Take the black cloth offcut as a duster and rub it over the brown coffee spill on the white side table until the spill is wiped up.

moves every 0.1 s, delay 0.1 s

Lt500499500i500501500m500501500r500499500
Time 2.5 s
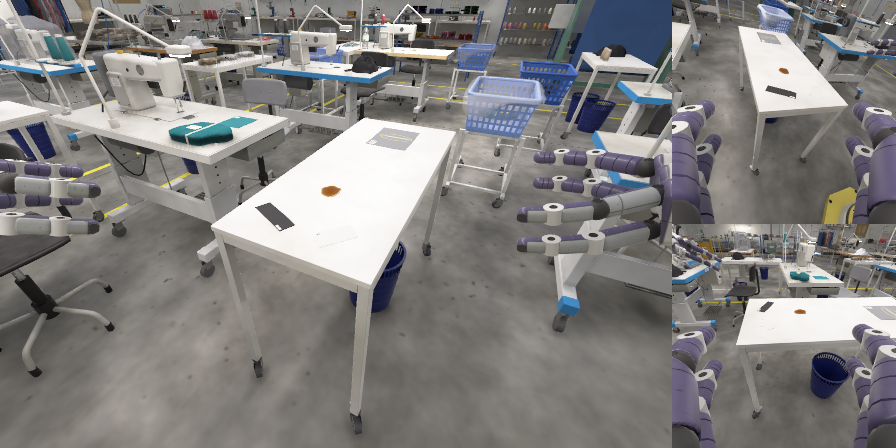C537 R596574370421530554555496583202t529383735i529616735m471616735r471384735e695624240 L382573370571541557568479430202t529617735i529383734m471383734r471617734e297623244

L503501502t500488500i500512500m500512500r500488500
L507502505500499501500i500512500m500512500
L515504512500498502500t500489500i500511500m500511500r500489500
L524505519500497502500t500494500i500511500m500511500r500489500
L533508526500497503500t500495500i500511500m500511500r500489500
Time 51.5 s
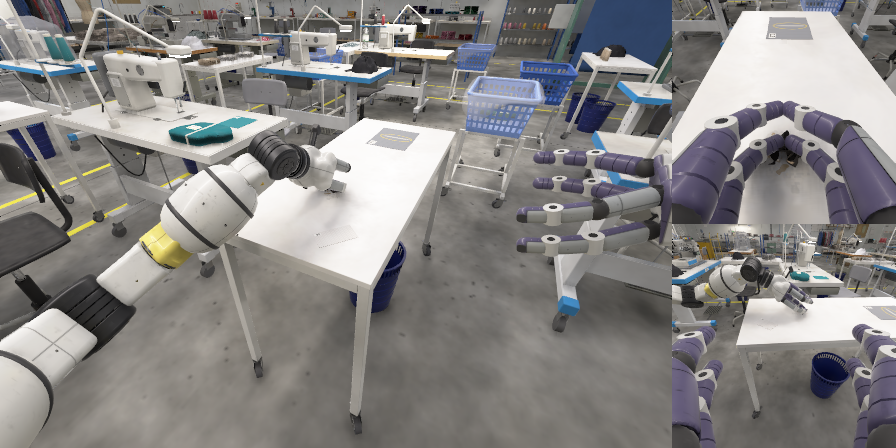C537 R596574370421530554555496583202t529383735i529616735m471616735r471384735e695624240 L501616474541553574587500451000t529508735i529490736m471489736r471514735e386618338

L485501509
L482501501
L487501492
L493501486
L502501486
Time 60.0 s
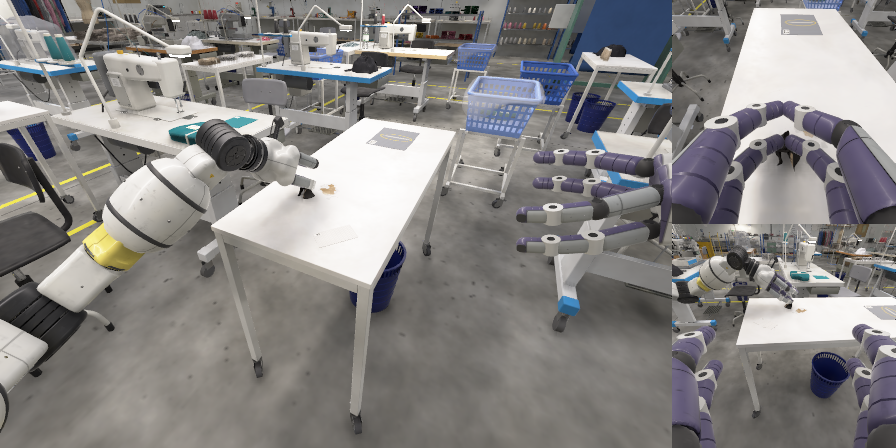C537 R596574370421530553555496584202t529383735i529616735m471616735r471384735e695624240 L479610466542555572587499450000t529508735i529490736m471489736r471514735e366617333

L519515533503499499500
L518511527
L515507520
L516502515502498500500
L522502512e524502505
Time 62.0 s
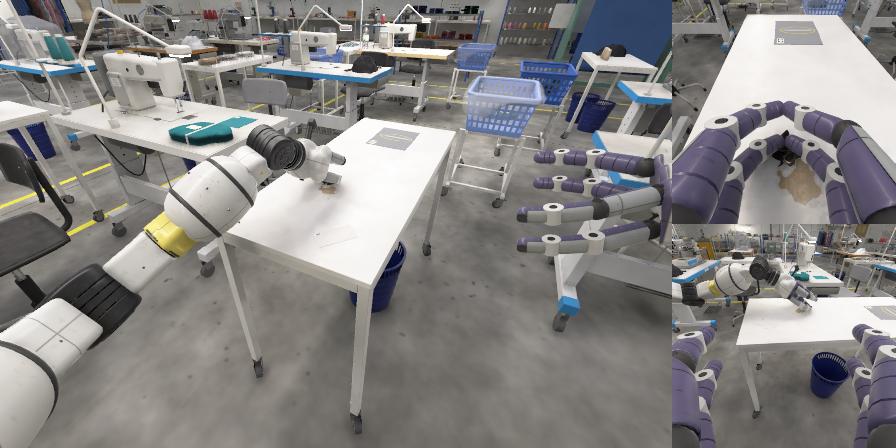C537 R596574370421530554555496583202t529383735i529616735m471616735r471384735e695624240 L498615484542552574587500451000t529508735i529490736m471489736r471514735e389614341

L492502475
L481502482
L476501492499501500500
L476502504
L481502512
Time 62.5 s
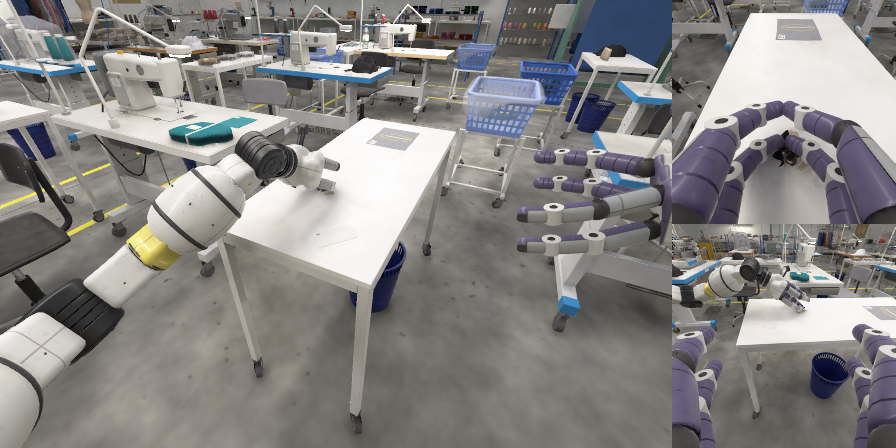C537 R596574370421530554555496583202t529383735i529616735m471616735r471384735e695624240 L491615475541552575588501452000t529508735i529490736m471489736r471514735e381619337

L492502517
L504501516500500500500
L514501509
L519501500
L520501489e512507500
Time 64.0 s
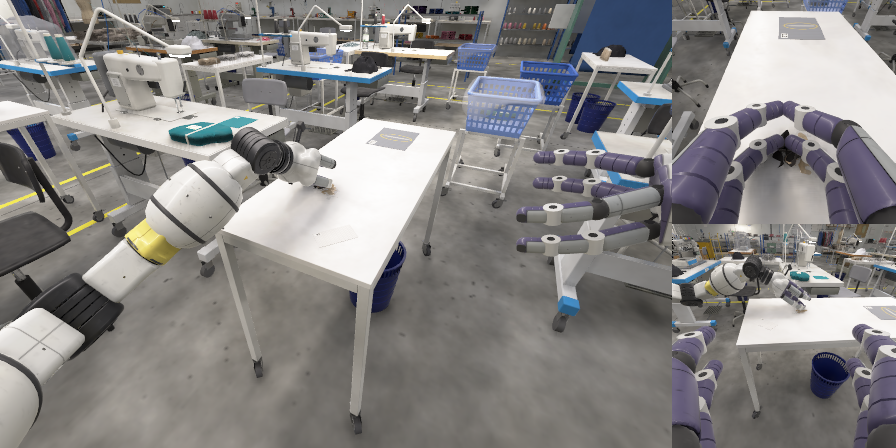C537 R596574370421530554555496583202t529383735i529616735m471616735r471384735e695624240 L491615480542553574587500451000t529508735i529490736m471489736r471514735e381617338

L527501499
L521501485e511509499
L513501476500499500500
L498501475
L488501480
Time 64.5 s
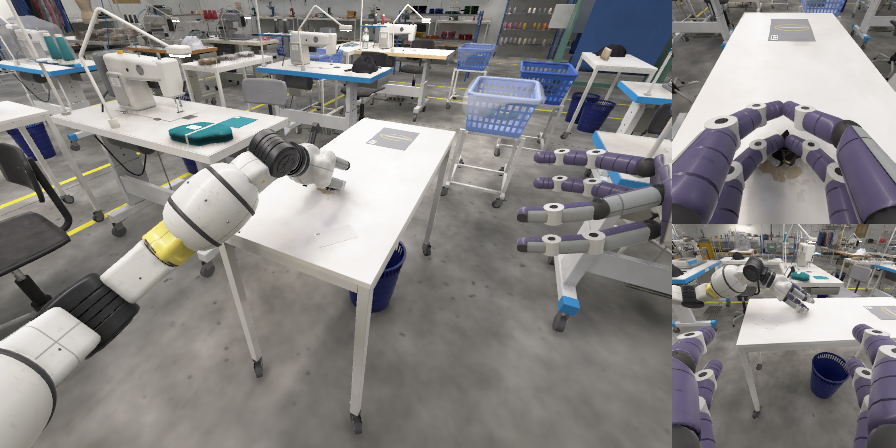C537 R596574370421530554555496584202t529383735i529616735m471616735r471384735e695624240 L500615475541552575588500452000t529508735i529490736m471489736r471514735e387618339

L481501490
L479501502499501500500
L484501513
L493501519
L506501518
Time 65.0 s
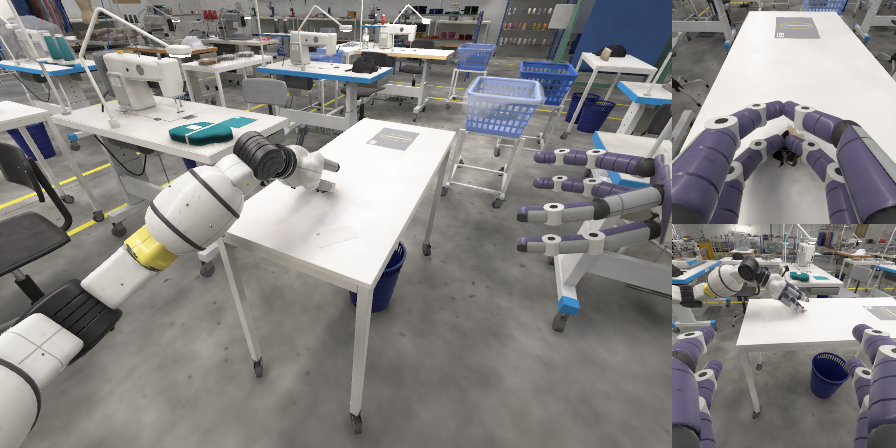C537 R596574370421530554555495583202t529383735i529616735m471616735r471384735e695624240 L492615474541553574587500451000t529508735i529490736m471489736r471514735e380619336

L516501513
L523501502
L523501491e514507500
L516501481
L506501477
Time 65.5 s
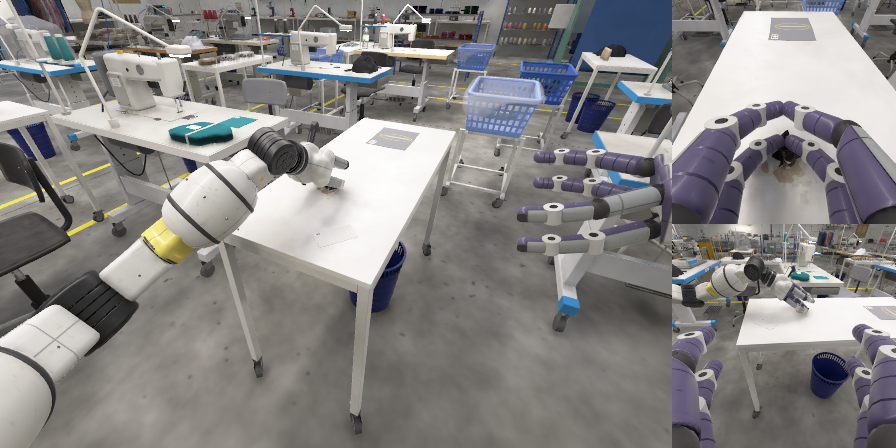C537 R596574370421530553555496584202t529383735i529616735m471616735r471384735e695624240 L501615476541553574587500451000t529508735i529490736m471488736r471514735e387617339

L494501479
L485501485
L481501498
L482500508
L490500515
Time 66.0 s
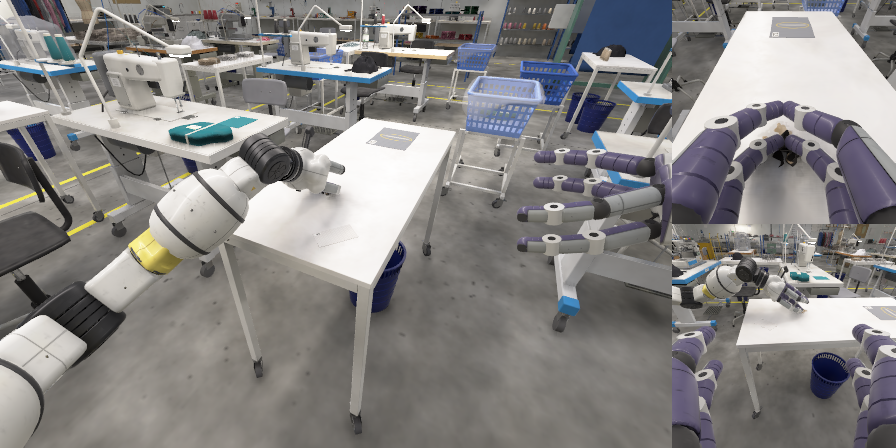C537 R596574370421530554555496583202t529383735i529616735m471616735r471384735e695624240 L495615470541552575588500452000t529508735i529490736m471489736r471514735e381620336

L498500518
L508500515
L515500508
L518500499
L515500491e509507498
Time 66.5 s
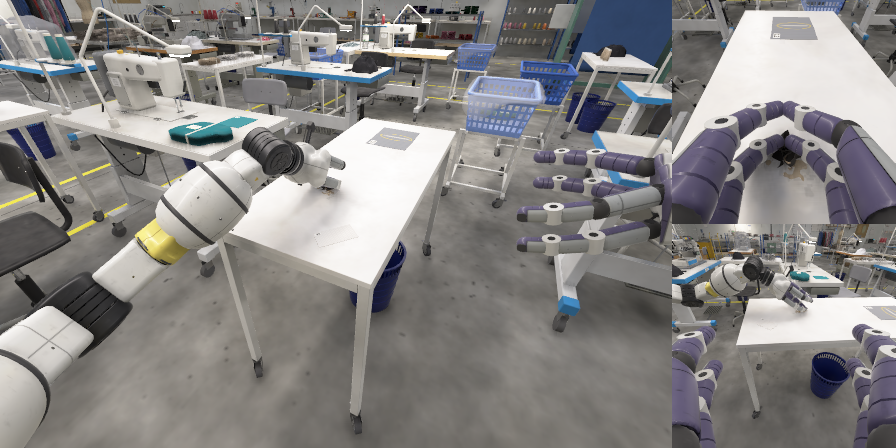C537 R596574370421530554555496583202t529383735i529616735m471616735r471384735e695624240 L498615476542553574587500451000t529508735i529490736m471488736r471514735e384617338

L509500485
L502500484
L498500490
hold
hold
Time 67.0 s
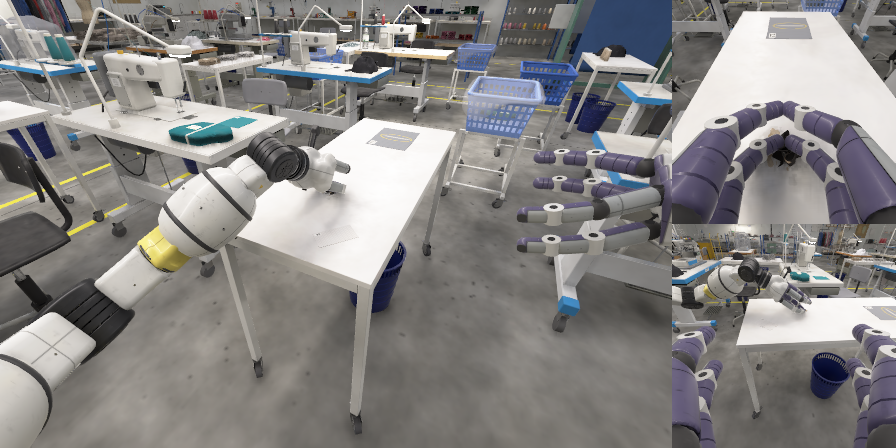C537 R596574370421530554555496583202t529383735i529616735m471616735r471384735e695624240 L500615470541553575588500452000t529508735i529490736m471488736r471514735e385620337

hold
hold
hold
hold
hold
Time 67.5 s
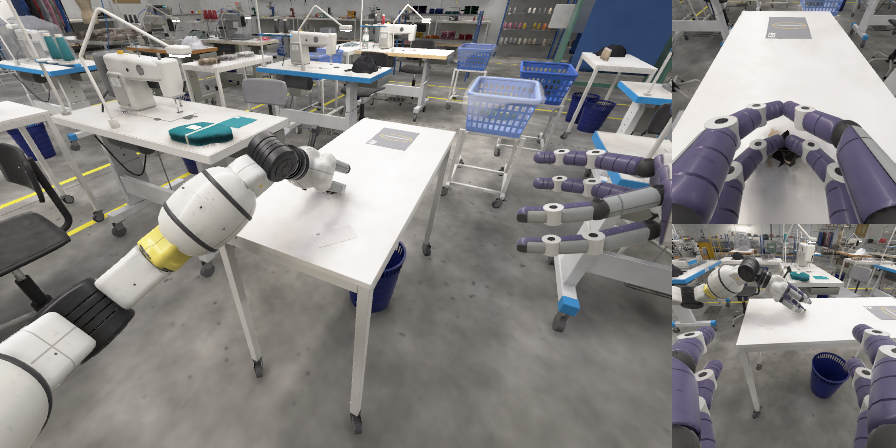C537 R596574370421530554555496583202t529383735i529616735m471616735r471384735e695624240 L500615470541553574587500451000t529508735i529490736m471488736r471514735e385620337

hold
hold
hold
hold
hold
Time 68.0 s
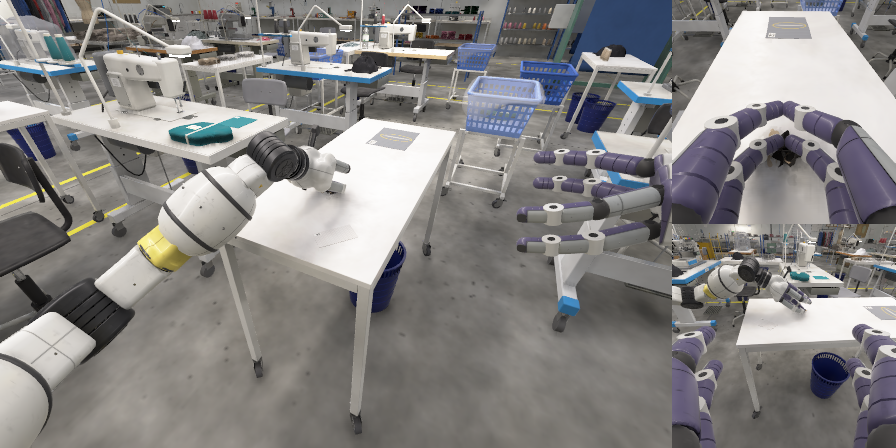C537 R596574370421530554555496583202t529383735i529616735m471616735r471384735e695624240 L500615470541553574587500451000t529508735i529490736m471488736r471514735e385620337

hold
L500494499
L498485498
L493470494
L487460489499501500500
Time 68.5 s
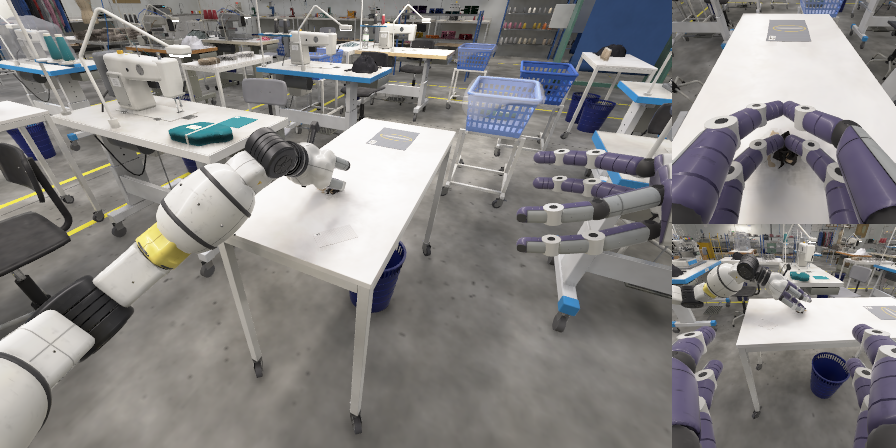C537 R596574370421530554555496583202t529383735i529616735m471616735r471384735e695624240 L500611470541553575587500452000t529508735i529490736m471488736r471514735e385619338

L477462480
L469471473e471493495
L464484469498501501500e466501489
L463492468498502501500
L461499466
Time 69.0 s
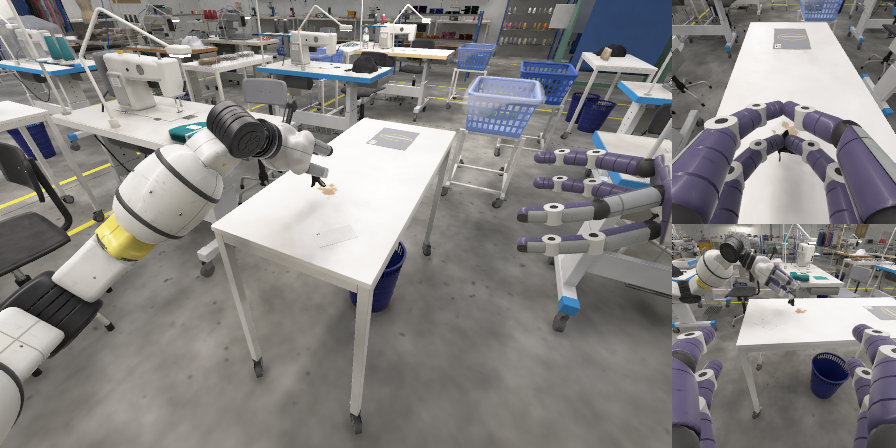C537 R596574370421530554555496583202t529383735i529616735m471616735r471384735e695624240 L486596457542553574587500451000t529508735i529490736m471488736r471514735e372614336

L460504466498501501500
L461508466497501501500
L463508468
L471508475497502501500
L482506485e483503488
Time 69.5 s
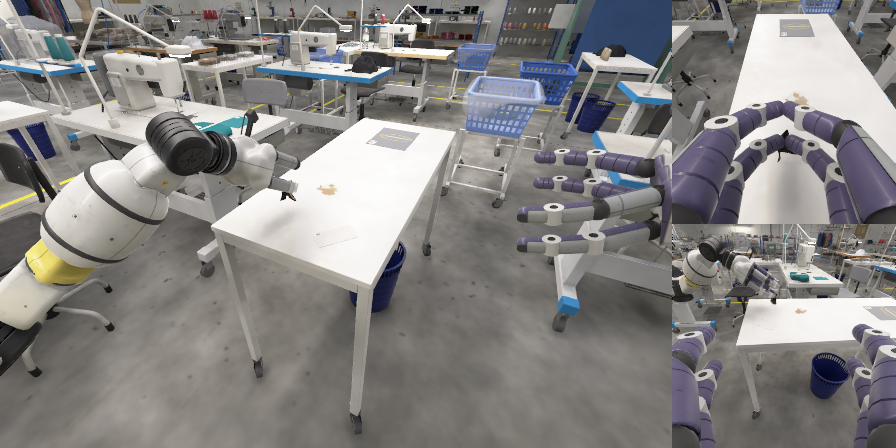C537 R596574370421529554555495583202t529383735i529616735m471616735r471384735e695624240 L466598439542554573586501450000t529508735i529490736m471488736r471514735e350617325

L493504493
L498502497
hold
hold
hold
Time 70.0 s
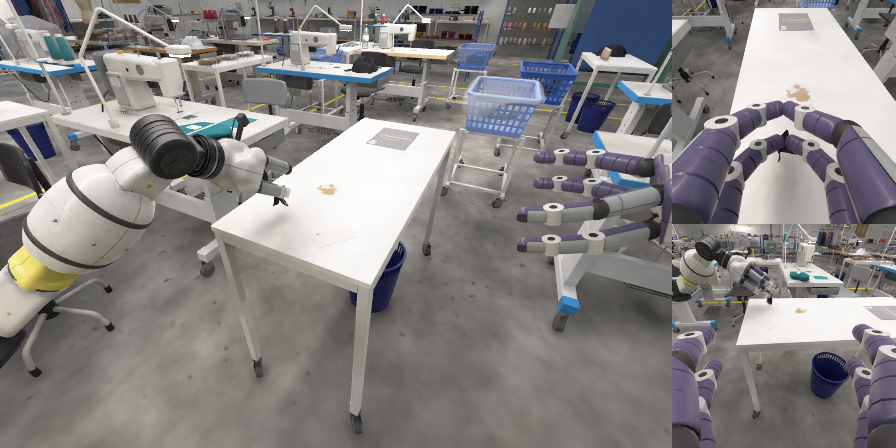C537 R596574370421530554555496583202t529383735i529616735m471616735r471384735e695624240 L463599437543556571586500448000t529508735i529490736m471488736r471514735e346618321

hold
hold
hold
hold
hold
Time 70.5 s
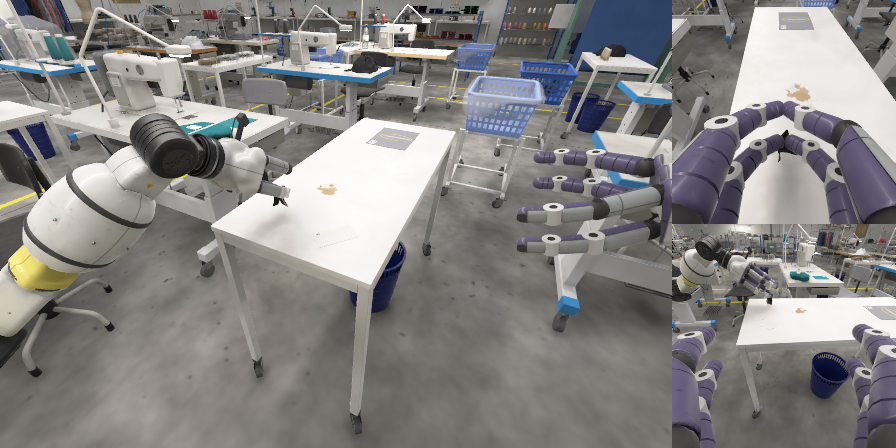C537 R596574370421530554555496583202t529383735i529616735m471616735r471384735e695624240 L463599437543556571586500448000t529508735i529490736m471488736r471514735e346618322

hold
hold
hold
hold
hold
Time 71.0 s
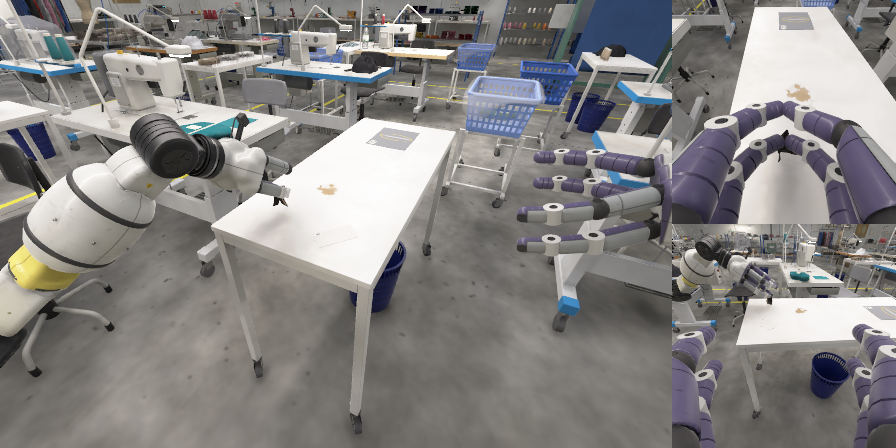C537 R596574370421530554555496583202t529383735i529616735m471616735r471384735e695624240 L463599437543556571586500448000t529508735i529490736m471488736r471514735e346618322

hold
hold
hold
hold
hold
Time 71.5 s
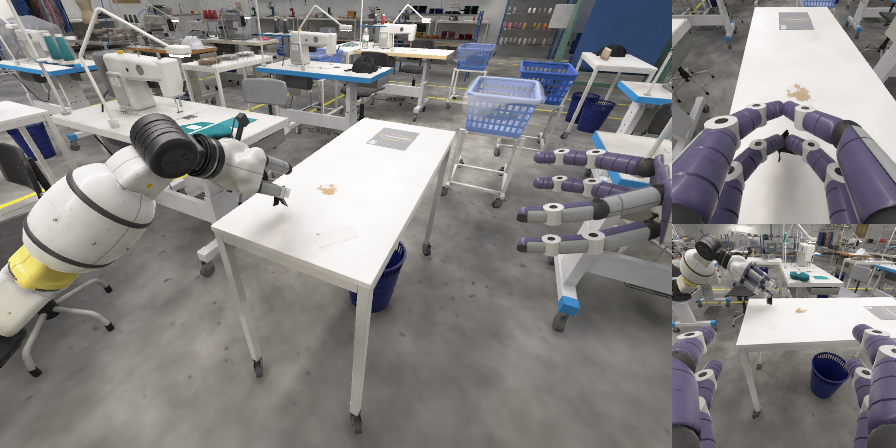C537 R596574370421530554555496583202t529383735i529616735m471616735r471384735e695624240 L463599437543556571586500448000t529508735i529490736m471488736r471514735e346618322

hold
hold
hold
hold
hold
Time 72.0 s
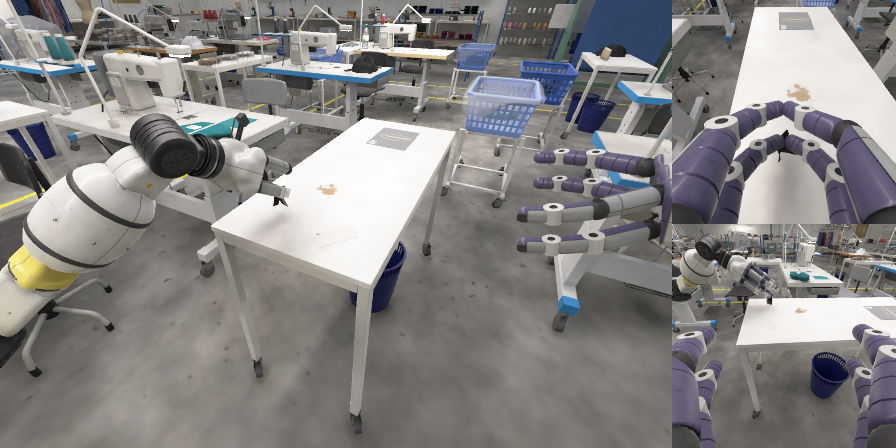C537 R596574370421530554555496583202t529383735i529616735m471616735r471384735e695624240 L463599437543556571586500448000t529508735i529490736m471488736r471514735e346618322

hold
hold
hold
hold
hold
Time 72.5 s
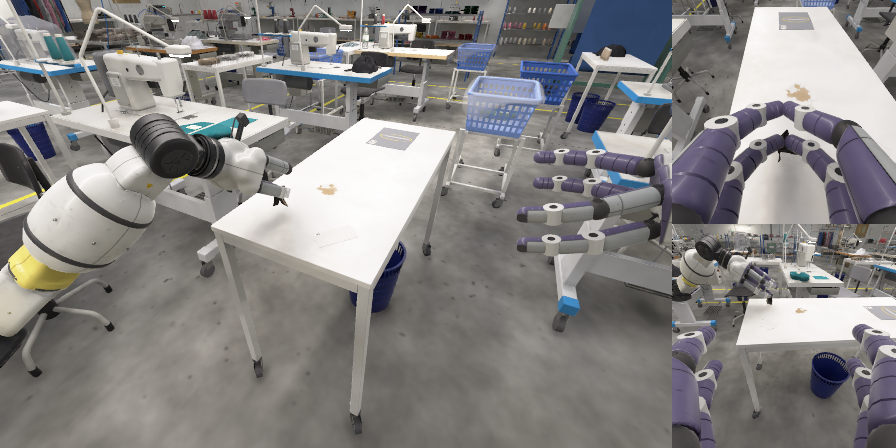C537 R596574370421530554555496583202t529383735i529616735m471616735r471384735e695624240 L463599437543556571586500448000t529508735i529490736m471488736r471514735e346618322

hold
hold
hold
hold
hold
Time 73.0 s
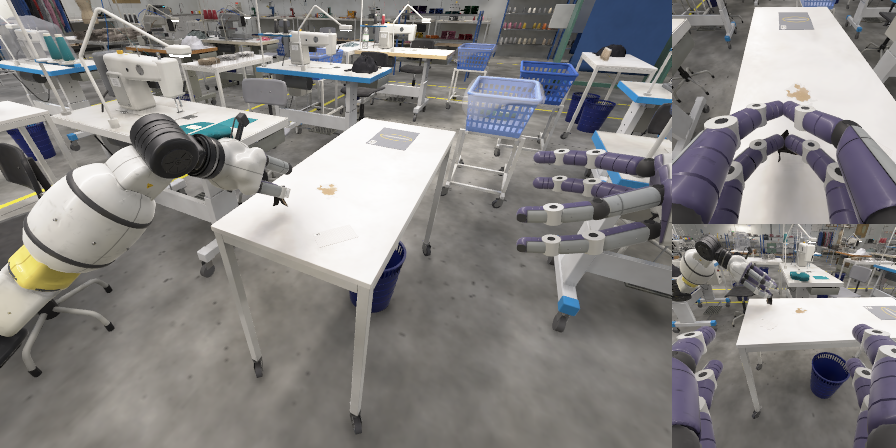C537 R596574370421530554555496583202t529383735i529616735m471616735r471384735e695624240 L463599437543556571586500448000t529508735i529490736m471488736r471514735e346618322

hold
hold
hold
hold
hold
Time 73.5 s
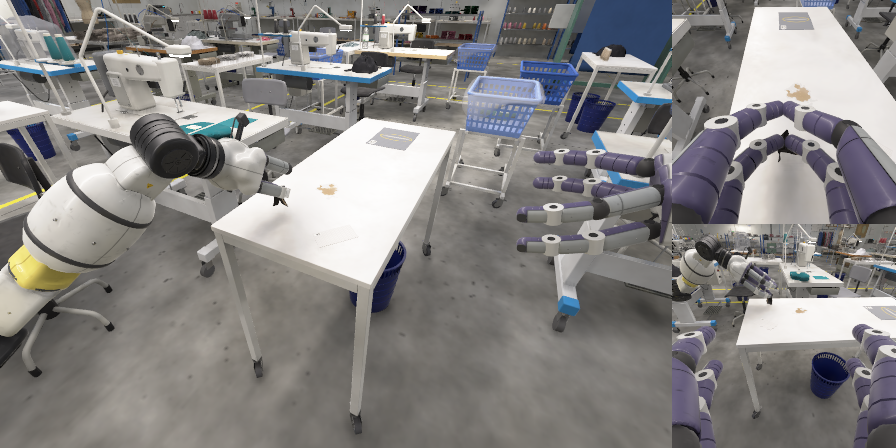C537 R596574370421530554555496583202t529383735i529616735m471616735r471384735e695624240 L463599437543556571586500448000t529508735i529490736m471488736r471514735e346618322

hold
hold
hold
hold
hold
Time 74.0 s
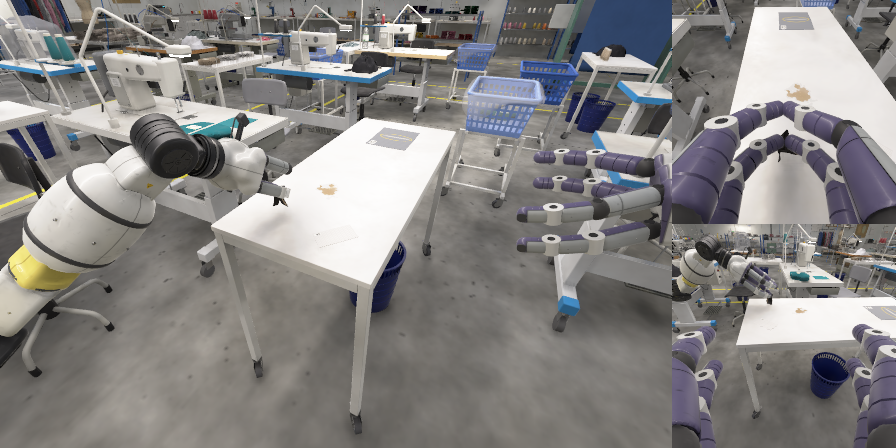C537 R596574370421530554555496583202t529383735i529616735m471616735r471384735e695624240 L463599437543556571586500448000t529508735i529490736m471488736r471514735e346618322

hold
hold
hold
hold
hold
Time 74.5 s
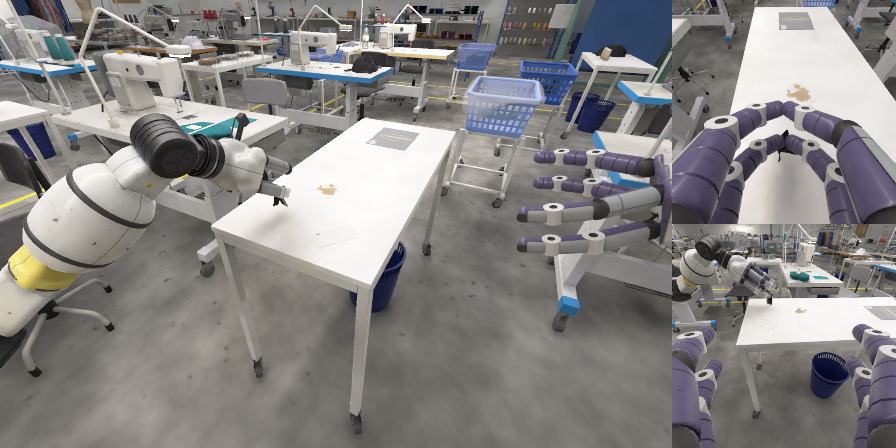C537 R596574370421530554555496583202t529383735i529616735m471616735r471384735e695624240 L463599437543556571586500448000t529508735i529490736m471488736r471514735e346618322

hold
hold
hold
hold
hold
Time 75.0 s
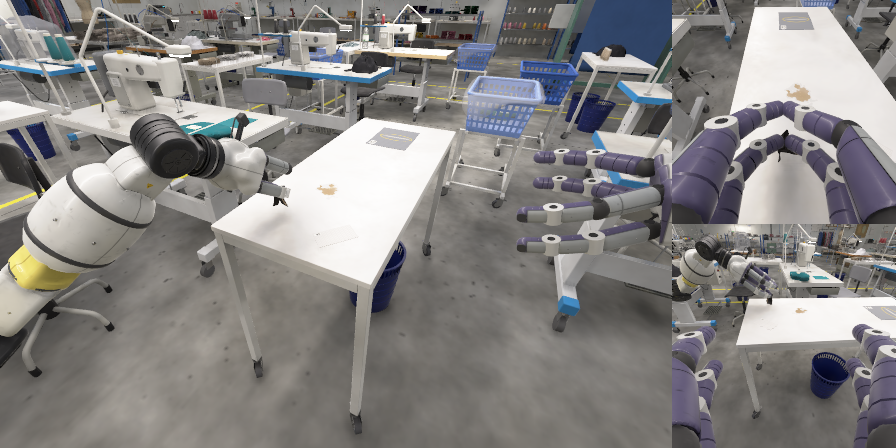C537 R596574370421530554555496583202t529383735i529616735m471616735r471384735e695624240 L463599437543556571586500448000t529508735i529490736m471488736r471514735e346618322

hold
hold
hold
hold
hold
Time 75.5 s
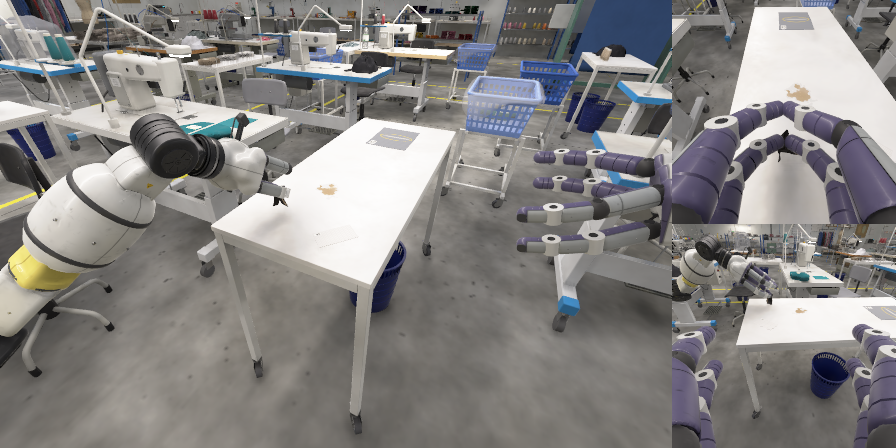C537 R596574370421530554555496583202t529383735i529616735m471616735r471384735e695624240 L463599437543556571586500448000t529508735i529490736m471488736r471514735e346618322

hold
hold
hold
hold
hold
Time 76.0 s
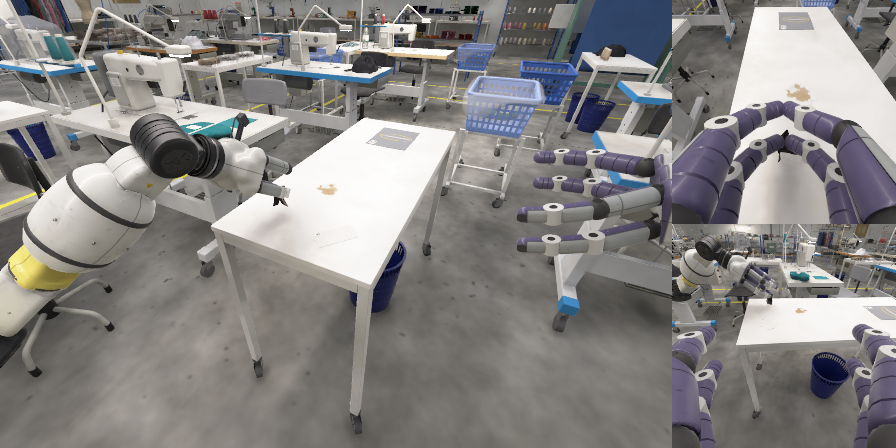C537 R596574370421530554555496583202t529383735i529616735m471616735r471384735e695624240 L463599437543556571586500448000t529508735i529490736m471488736r471514735e346618322

hold
hold
hold
hold
L504501504t500471485i500543476m500541477r500459478
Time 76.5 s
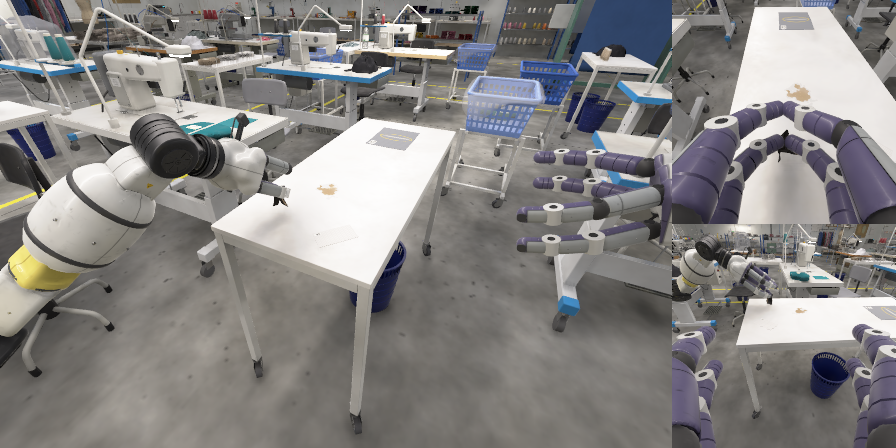C537 R596574370421530554555496583202t529383735i529616735m471616735r471384735e695624240 L463599437543556571586500448000t529508735i529490736m471488736r471514735e346618322

L510502510t500476488i500536481m500534482r500466483
L520505518501499500500t500479490i500532484m500529485r500471486
L528508525501499499500t500482491i500529486m500526487r500474488
L531511528501499499500t500483492i500526488m500524489r500476489
L531513528t500484493i500524489m500522490r500478491
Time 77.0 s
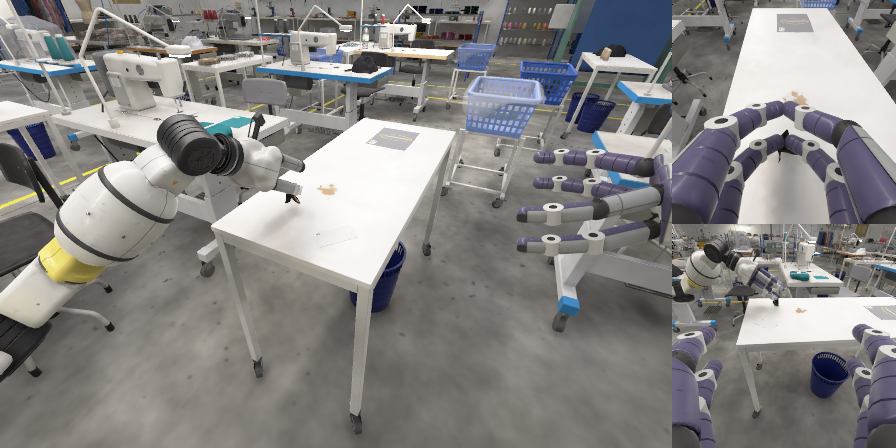C537 R596574370421530553555496583202t529383735i529616735m471616735r471384735e695624240 L472602445543556571586499449000t529508735i529490736m471488736r471514736e353618326

L531514527502499500500t500485493i500523489m500521490r500479491
L531514527503498499500t500486494i500522490m500520491r500480492
L531516527m500519492r500481492
L530517526t500486494i500521491
L529517527m500518492r500482492e532507507
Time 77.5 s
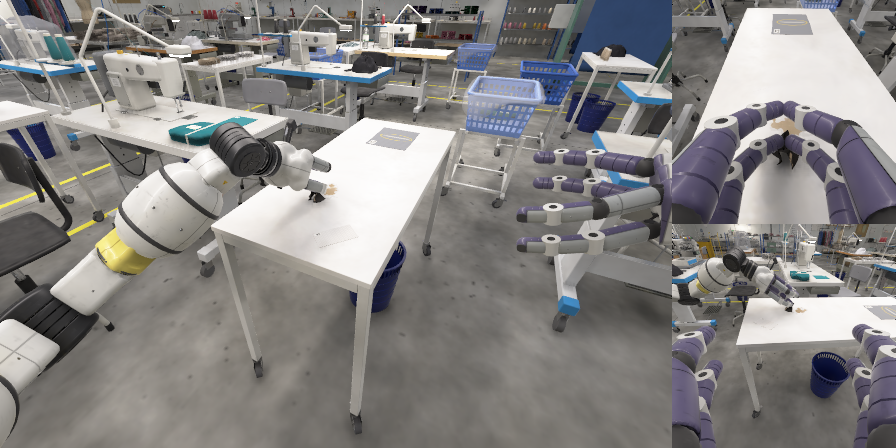C537 R596574370421530553555496583202t529383735i529616735m471616735r471384735e695624240 L488610460542555572587499450000t529509736i529489737m471488736r471514736e370619333

L528516527503499499500t500487494
L523512523i500520491
L517506519
L510501519502499500500r500483493
L505502523
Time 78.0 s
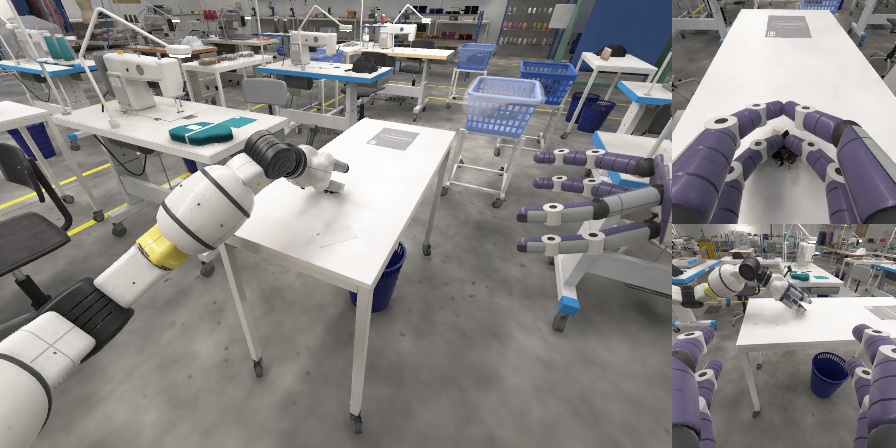C537 R596574370421530553555496584202t529383735i529616735m471616735r471384735e695624240 L500615472542553573587500451000t529509736i529489737m471488736r471514736e385619337

L494501522
L483501517501499499500
L475501506m500517492
L476501494
L483501483
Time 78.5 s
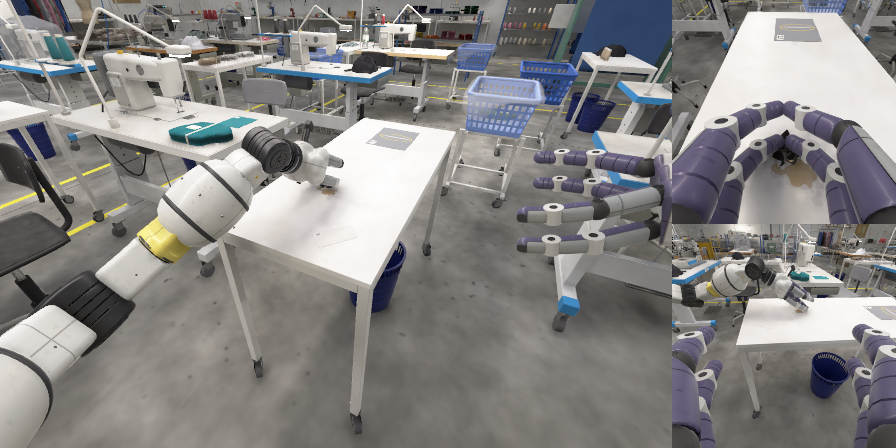C537 R596574370421530554555496583202t529383735i529616735m471616735r471384735e695624240 L494615479541553574587500452000t529509736i529489737m471488736r471514736e386617339

L494501477
L509501479e499509496
L519501485499500501500e510504501
L525501497e519499505
L523501508
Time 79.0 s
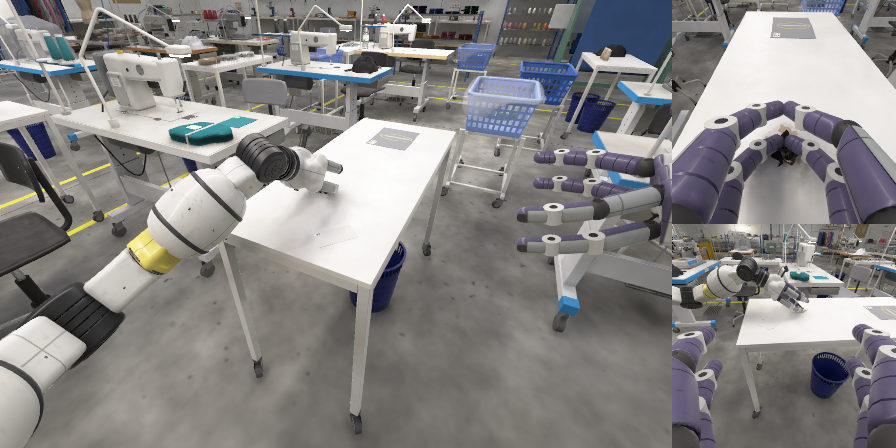C537 R596574370421530554555496583202t529383735i529616735m471616735r471384735e695624240 L496615470541552574587500451000t529509736i529489737m471488736r471514736e380621336

L515501518500500500500
L503501523
L489501520
L479501514
L475501501
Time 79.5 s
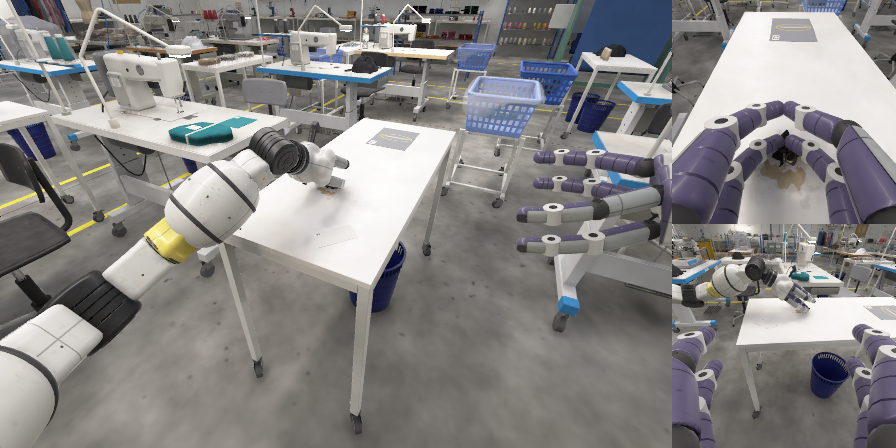C537 R596575370421530554555496583202t529383735i529616735m471616735r471384735e695624240 L499615479541553574588500452000t529509736i529489737m471488736r471514736e388617339

L478501489
L488501480
L499501477
L513501481e503507498
L522501489e514504502
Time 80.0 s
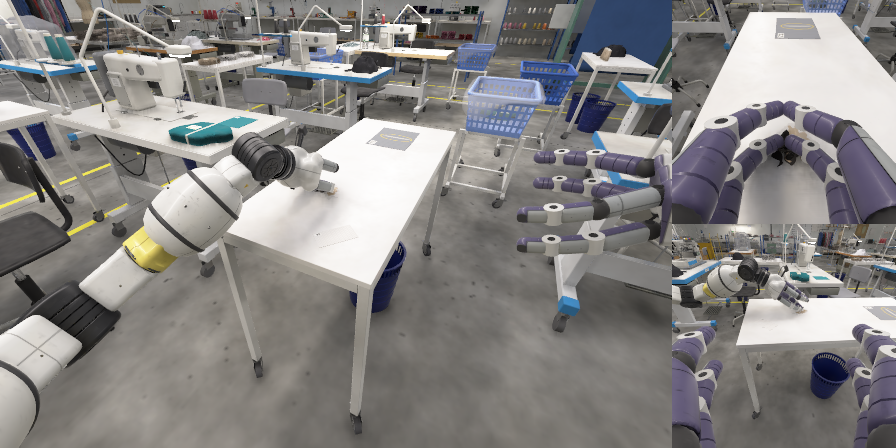C537 R596574370421530554555496583202t529383735i529616735m471616735r471384735e695624240 L492615472541552575588500452000t529509736i529489737m471488736r471514736e379620336

L525501501e521498506
L520501512e522494508
L510501520
L498501522
L485501517
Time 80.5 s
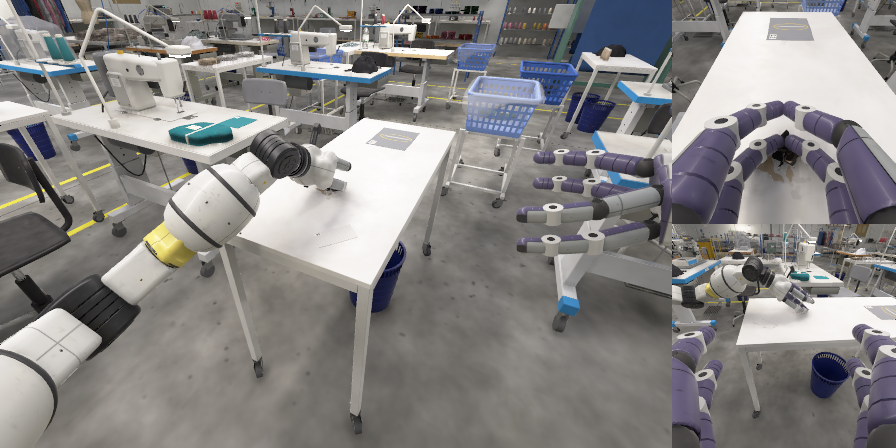C537 R596575370421530554555496583202t529383735i529616735m471616735r471384735e695624240 L501615476541553574587500452000t529509736i529489737m471488736r471514736e387619338

L478501509
L477501497
L483501486
L493501480500500500500
L505501479
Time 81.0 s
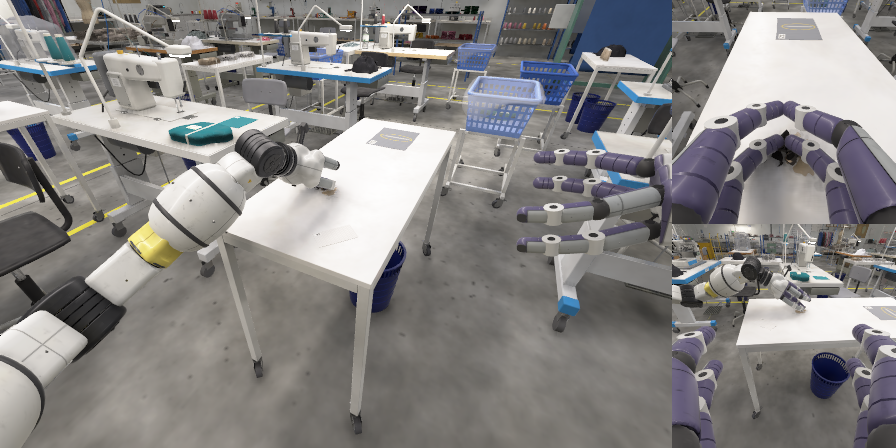C537 R596574370421530554555496583202t529383735i529616735m471616735r471384735e695624240 L492615475541552575588500452000t529509736i529489737m471488736r471514736e381618337

L515501485
L521501494e516502503
L520500506
L516500514
L504500519
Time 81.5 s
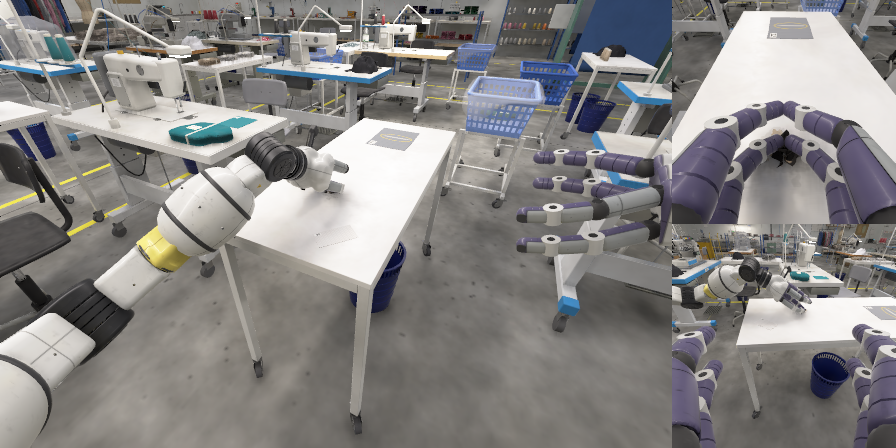C537 R596575370421530554555496583202t529383735i529616735m471616735r471384735e695624240 L500616472541553574588500452000t529509736i529489737m471488736r471514736e385620337

L494500518
L484500512
L479500504
L481500493
L488501484
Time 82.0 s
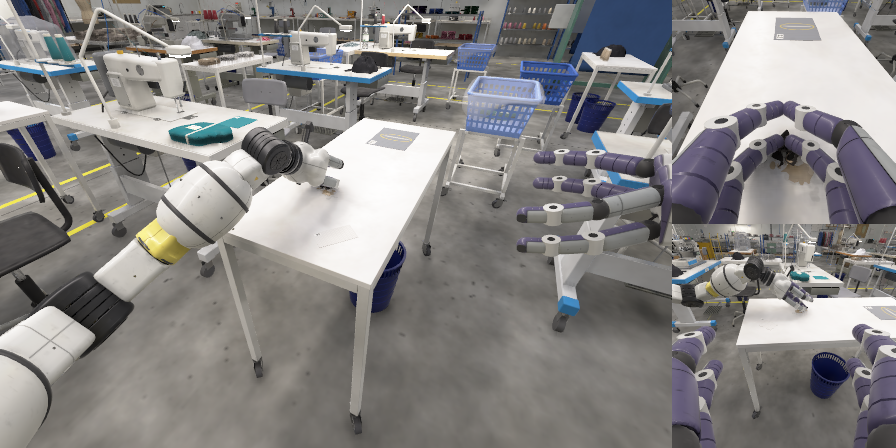C537 R596575370421530554555496583202t529383735i529616735m471616735r471384735e695624240 L495615478541553574588500452000t529509736i529489737m471488736r471514736e385617339

L499500481
L508500483
L517500490
L520500498e517501504
L517500508
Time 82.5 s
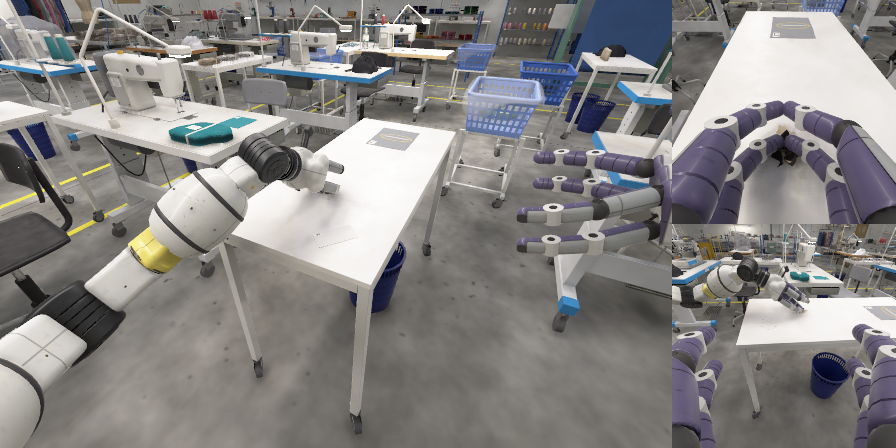C537 R596574370421530554555496583202t529383735i529616735m471616735r471384735e695624240 L497615470541552575587500452000t529509736i529489737m471488736r471514736e381620336

L510500515
L499500517
L491500514
L484500507
L482500500
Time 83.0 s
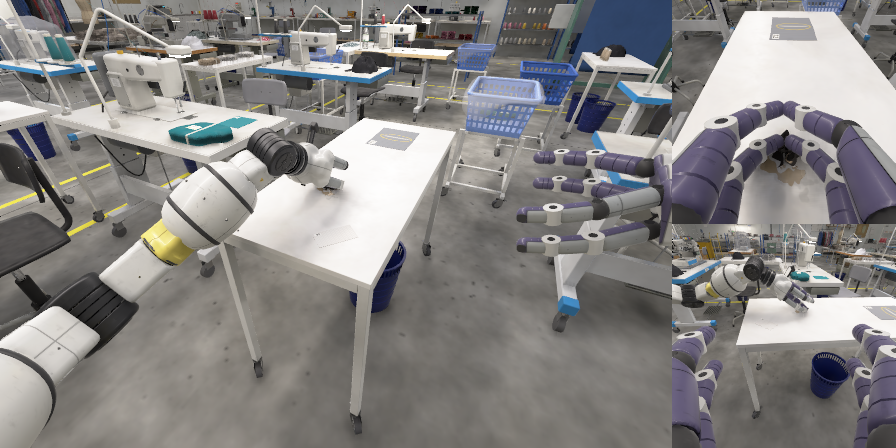C537 R596575370421530554555496583202t529383735i529616735m471616735r471384735e695624240 L498615477541553574587500452000t529509736i529489737m471488736r471514736e387617339

L486500491
L493500485
L503501485
L511501487
L516500495
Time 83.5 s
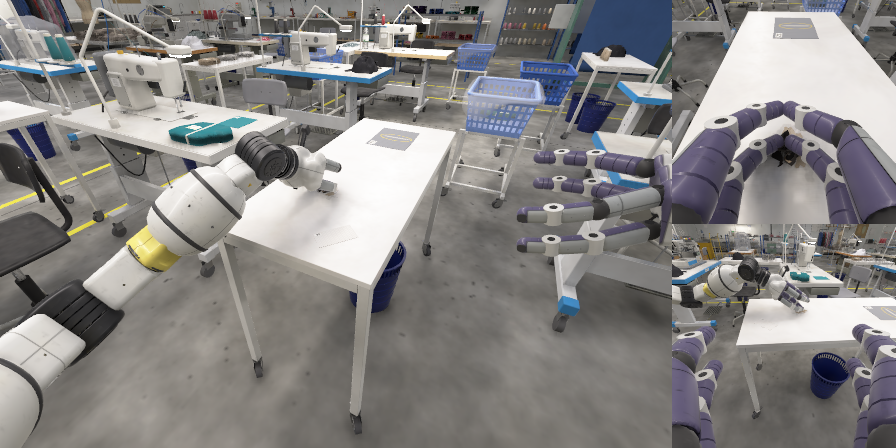C537 R596574370421530554555496583202t529383735i529616735m471616735r471384735e695624240 L495615472541552575587500452000t529509736i529489737m471488736r471514736e380620336

L516500502
L511500509
L504500513e511498504
L496500513
L491500510
